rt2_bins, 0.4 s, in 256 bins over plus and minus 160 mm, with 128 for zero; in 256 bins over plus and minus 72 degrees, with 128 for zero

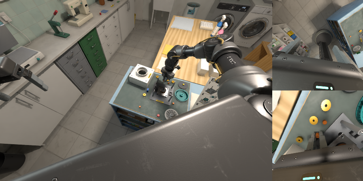R 539 -449 49, 0 0 -100, -99 -17 0, 13. L 411 280 452, 0 0 -100, 0 -100 0, 110. Base. Head -20 58. Camera 116 -23 743, 50 -18 -85, -34 -94 0

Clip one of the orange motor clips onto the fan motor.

0 86 134 146 128 128 128 254 128 128 128 128 128 128 0 128 128 128 128 128
